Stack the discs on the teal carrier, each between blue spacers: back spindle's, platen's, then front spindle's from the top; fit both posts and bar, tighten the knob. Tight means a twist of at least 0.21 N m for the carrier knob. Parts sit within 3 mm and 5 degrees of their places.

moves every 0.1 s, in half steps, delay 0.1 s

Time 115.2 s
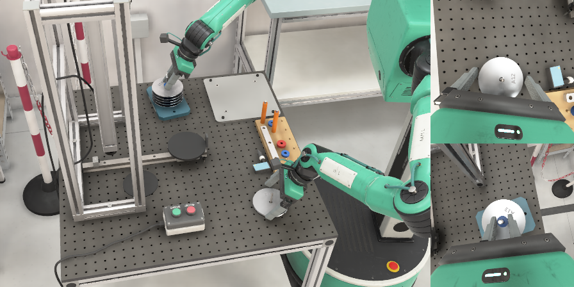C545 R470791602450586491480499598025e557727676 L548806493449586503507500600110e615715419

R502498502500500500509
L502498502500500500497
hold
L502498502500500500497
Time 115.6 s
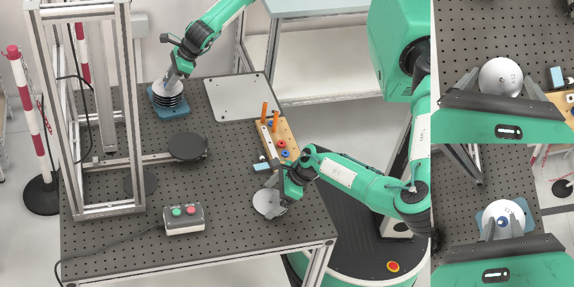C545 R470791602450586491480498598034e557727676 L548806493449586503507500600104e615715419

hold
hold
R507486504 L502486502500500500493
R517472506 L504470503
R533452507 L504448503500500500493
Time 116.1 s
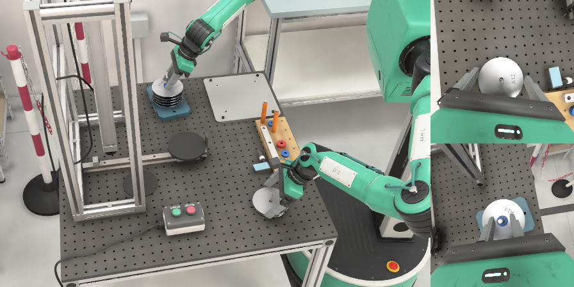C545 R471788602450586491480498598034e558726678 L548803493449586503507500600104e616714418

R552444507500498498500 L501426504
R580464500503492496500e513478535 L493412515500502500500e506472499
R602492493504486493500e517488536 L479408530
R611508488504484491500e518500532 L463422551500504500500
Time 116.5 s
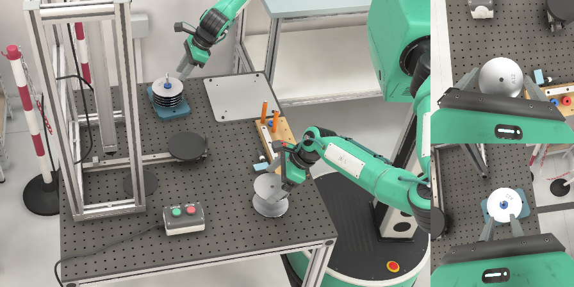C545 R487781602453588490474498597034e561722686 L546785496449586504507500600104e618708417

R613512489504486489497e517504528 L451442569500506500500
R615514489504486489500e515500526 L442462582498506500500
R615512487502484488500 L439478587498506502500
R615512487504484489500 L438486589500506502500
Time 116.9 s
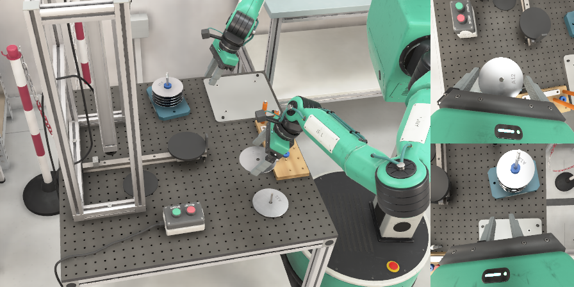C545 R512784599461591487463497593031e565722692 L534776513450586505512501599104e596705427

R615512487504484491500 L438486589502508500500
R617512488504484491500e508506510 L439486587500508500500e411486575
R617512488504484489500e504506503 L438486589500506502500e414486578
R613512485504486489500e499510496 L438486589500506502500e424492582
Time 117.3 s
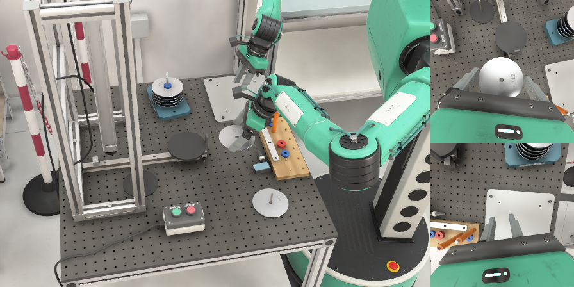C545 R537786596469594486452497588031e566723695 L520774533450586508517501599104e576702443

R610516480504486491500e495518487 L437486587500506500500e432494580
R601526464504486491500e484528468 L437486587502508500500e440496581
R585536446502488490500e475536444 L438486589502508502500
R553542431501492494500e470540426 L437486587500506502500
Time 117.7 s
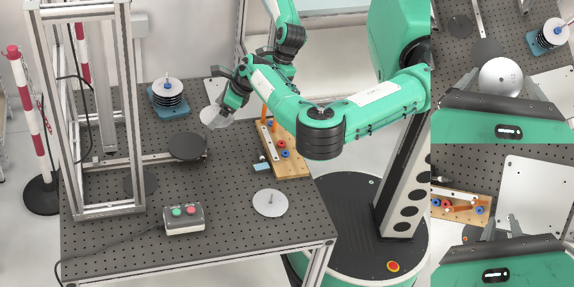C545 R558792588477596485444499583031e563729687 L505771553451586511522500598104e561701461

R525544428e471538422 L437484587500506502500
R509534445500498498500e482530441 L437486587502506502500
R503520466 L437486587502506500500
R501506484 L439484589500508500500
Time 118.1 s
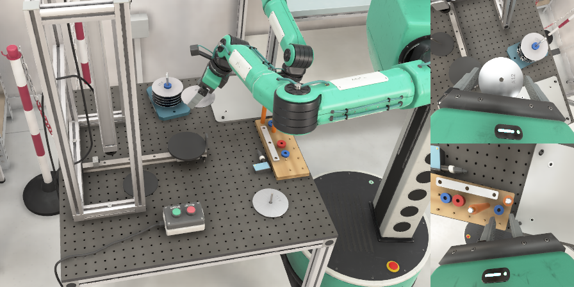C545 R561800576479597486442499582031e559736674 L491769572452587513526500596104e552701480

L439486587500508502500
L437486587502506502500
L437490585502506502500
L443504578500506502500
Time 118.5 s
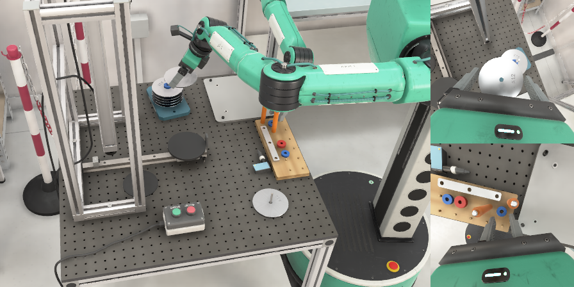C545 R561800575479597486442499581031e559736674 L477767592453587516531500595104e547703502

R502500500 L452520566500506502500
L467524542
L481520521
L492510507
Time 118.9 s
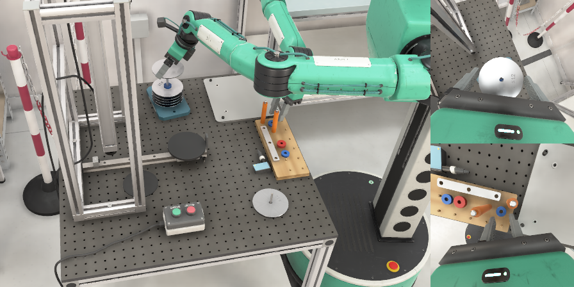C545 R561800576479597485442500581031e559736674 L469772603453587517534500594104e546709516

Le500502510
L503498496
hold
hold
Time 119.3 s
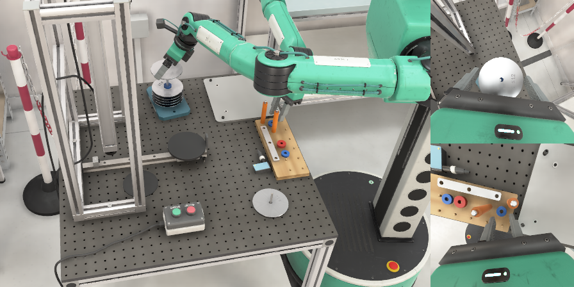C545 R561800575479597485442500581031e558737674 L469772603453586517534500594104e546708517

hold
L503498496
R501500496 L505498495
hold
R502498498
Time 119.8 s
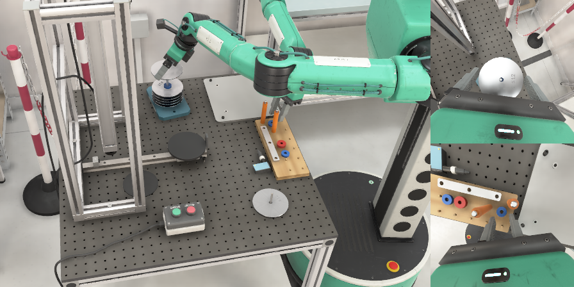C545 R561800575479597485442500581031e558737673 L469772602452586517534500594104e546708516

hold
hold
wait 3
R497508495 L502504498500502500500
R491516492 L502510498
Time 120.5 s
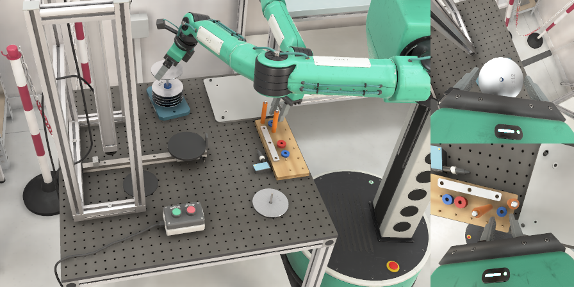C545 R561801575479597485442499581031e558737673 L469773602453586517535500594104e546709516

R491518492 L502516498
R495516493 L502520498
R499512496 L504534499
R500508498 L504546499
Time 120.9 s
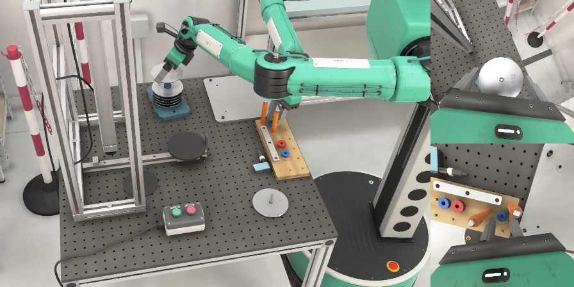C545 R559804574479597486442499581031e559739672 L469777602453586517535500594104e546712516

L502544498
R502502500 L500534498
L502522498
L502512498
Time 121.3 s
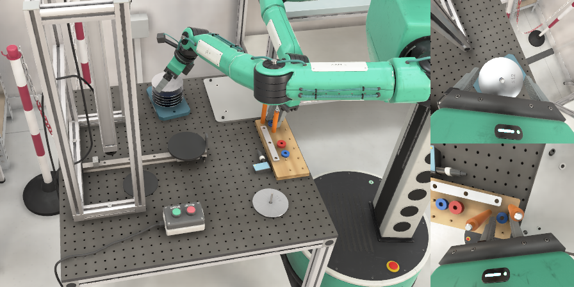C545 R559806574479597485442499581031e559740672 L469786602453587517535500594104e547717518

hold
hold
R500498498
L502498498
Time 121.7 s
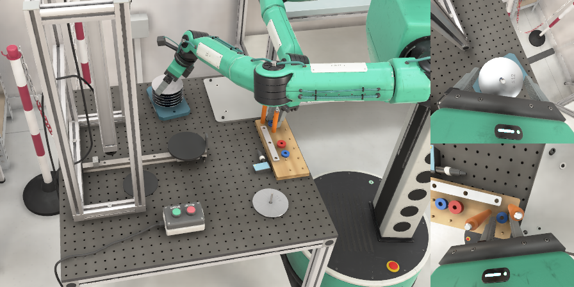C545 R559806574479597485442499581031e559740672 L469787602453586517535500594104e547718518

hold
hold
R502498498500500500493 L502498498502500500514
Le502498502
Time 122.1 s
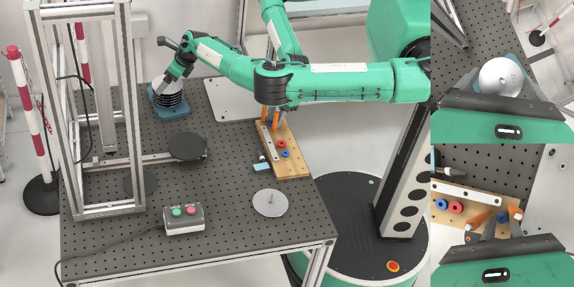C545 R559805574479597485442500581025e559740672 L469787602453586518535500594110e547718517

R502498498500500500497
R502500500
R502500500500500500497
R502498500500500500497
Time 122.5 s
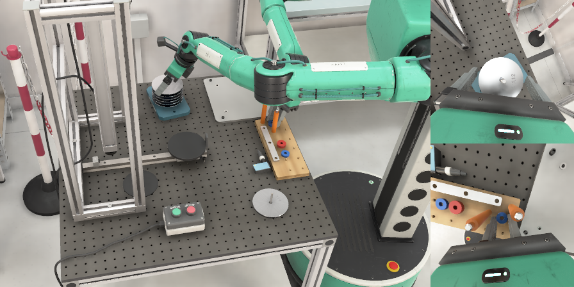C545 R559805574479597485442500581025e559739672 L469788602453586518535500594110e547717518

R502498498500500502497
R502498498500500502497
hold
hold
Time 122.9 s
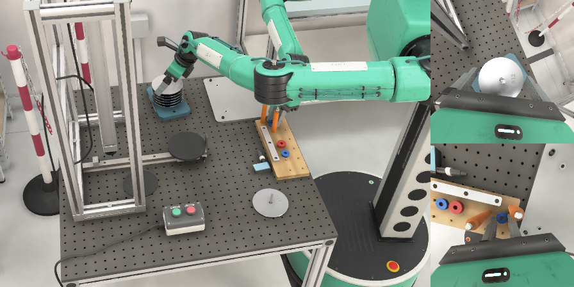C545 R559805574478596485442499581025e559739672 L469787602453586518535500594110e547717518

R502492500500500500493 L509486496
R502482502 L516472491
R503474513502500500493 L527452477
R504468527 L541442460500498500500
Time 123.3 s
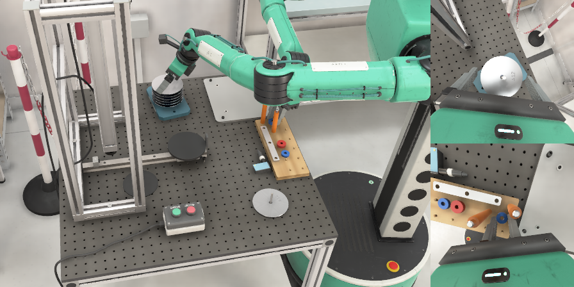C545 R559801576478597486442499581025e559737674 L473780599452586518534500594110e546713512

R501462543 L552458435500496500500
R497458553e514462558 L561482421500494500500e509474408
R484456556500502500500e518458561 L565500411500492498500e515482407
R470456555500506500500e521460557 L566506410500492498500
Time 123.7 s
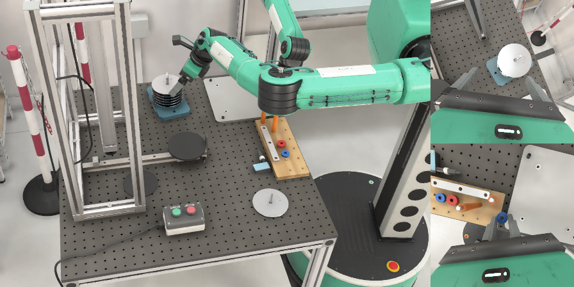C545 R557793586478596485442499582025e562730685 L484776584451586516531500595110e548706492

R448462542500508498500e516464542 L566512408498494498500
R429466526500510498500 L566510408498494500500
R415470515500512500500 L566510408500492500500
R412474510502512502500 L566512410500492498500
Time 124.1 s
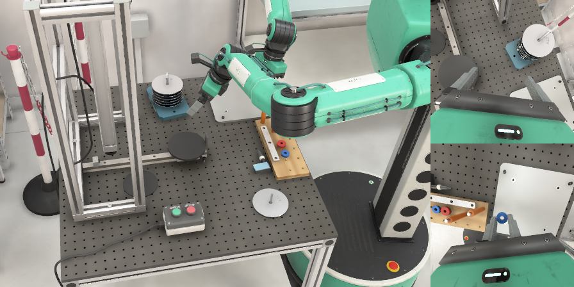C545 R542786593478597487449500586025e564723692 L498779564450586513526500597110e555705472

R412474508502512502500 L566512410498494498500
R411474508500512502500e488478487 L566510410498494498500
R408472509500512502500 L566510410500492500500
R406472511500512500500 L568510410500492500500
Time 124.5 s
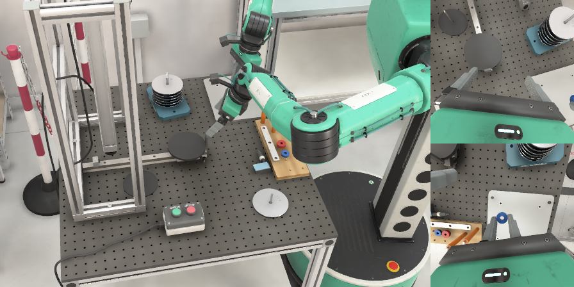C545 R522781595476597490457499590025e562719689 L512781544450586511521500598110e566706453

R404472511500514500500 L568510410498494498500
R404472511500514502500 L565510411498494498500
R406472511500512502500 L563510411500492500500
R406472511500512502500 L565508411500492500500e584500432
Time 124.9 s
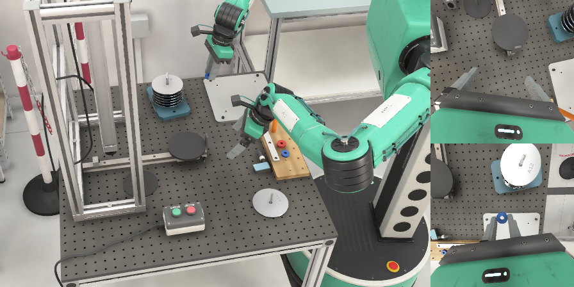C545 R500775598476597492466499594025e558716683 L526783524449586508515500599110e583707436

R404472511500514502500 L565508411500494500500
R406476511500514502500 L565510413500494500500
R416494513500512502500 L562524417498492500500
R427512516500510502500 L559538422498492500500
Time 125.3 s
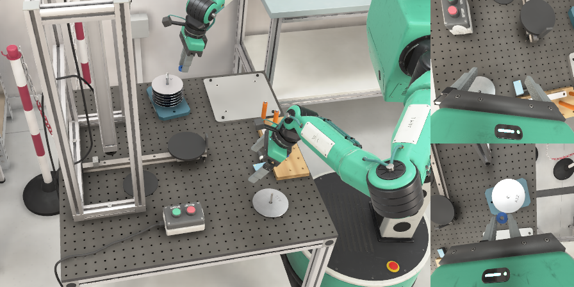C545 R480771600475597495476499597025e554714674 L540787505449586505510500599110e605709422

R450518512502506502500 L548552436
R474516509502504502500 L536560452500496500500
R491510506 L524550472
L513532486
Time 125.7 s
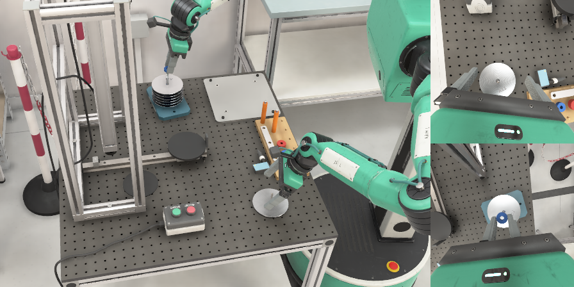C545 R472775602474596496479498598025e553716669 L548799493449586504507500600110e617712418

R502498502 L505514495
hold
hold
hold
hold
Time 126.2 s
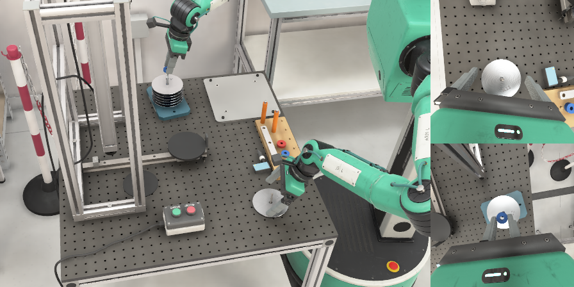C545 R472775602474596496479498598025e553716669 L548801492449586503507500600110e618713418

hold
L501496504
R503496505 L501496506
hold
L502498502
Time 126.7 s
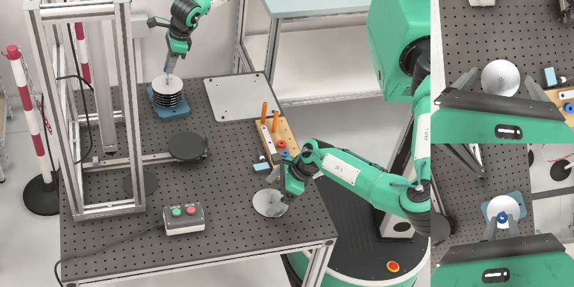C545 R472774602474596496479498598025e553716670 L548801493449586503507500600110e617713418

R502498502
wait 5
R502504502498500500500 L502506502
R500508502 L502516502
R500514502 L502518502
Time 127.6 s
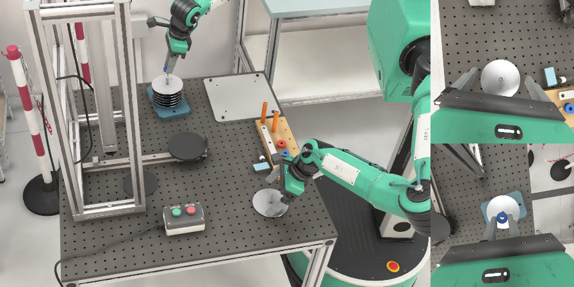C545 R472775602474596496479499598025e553717669 L548802493449586503507500600110e616713418

R502520500 L502516500498500498500
R502532500 L502512500
R502542502 L502506502500500500500
R502542502 L502502502
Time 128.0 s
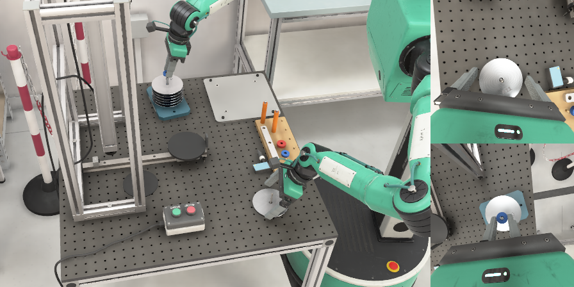C545 R471781602474597495479499598025e553720669 L548806493450586503507501600110e615714419

R504534503 L502502500
R502524502
R502514502
R502504500500502500500
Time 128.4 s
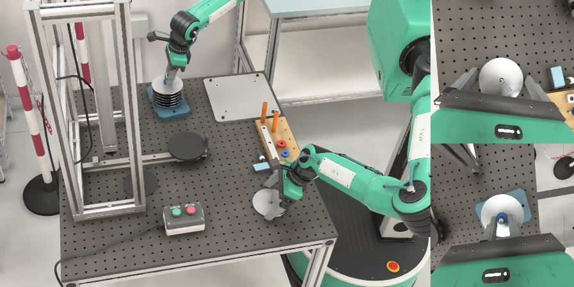C545 R471788602474597495479499598025e553723668 L548806493449586503507500600110e615714419

hold
hold
hold
R502498502500500500515 L502498502500500500493
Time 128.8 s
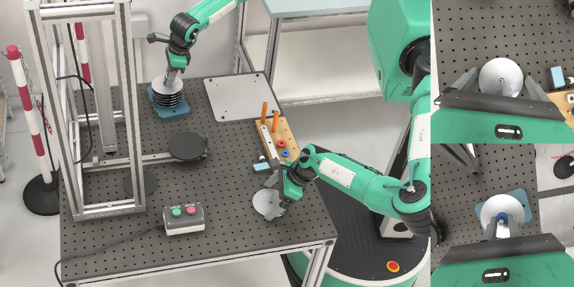C545 R471789602474597496480499598025e553723668 L548806493449586503507500600110e615714419

R502498502500500500509
L502496502500500500497
R504498503
L502498500500500502497
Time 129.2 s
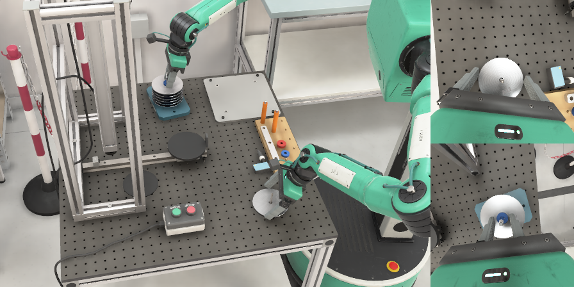C545 R471789602474597496480499598034e553723668 L548806493450586503507500600104e615714419

hold
hold
hold
R506488501 L502486502500500500493
